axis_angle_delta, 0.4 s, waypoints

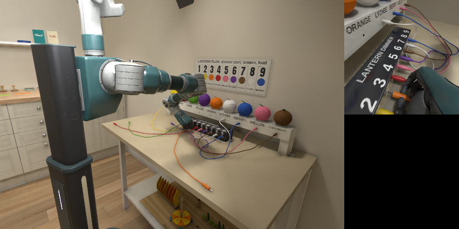R 610 -161 17, 46 -9 -88, -37 -92 -10, 1, tips 18 36 106, 18 57 108, 7 45 64, -11 43 56, -22 42 52. Base. Camera -416 -600 442, 84 47 -29, 49 -87 2

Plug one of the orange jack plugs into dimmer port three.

position: 0.3 -0.1 -0.1; rotation: 0.62 0.08 0.78 0.1; gripper: 0.0; thumb: 0.1 0.4 -0.2; index: 0.1 -0.5 -0.2; middle: 0.0 0.0 -0.1; ring: 0.0 0.0 -0.1; little: 0.0 0.0 0.0
base: 0.0 0.0 0.0
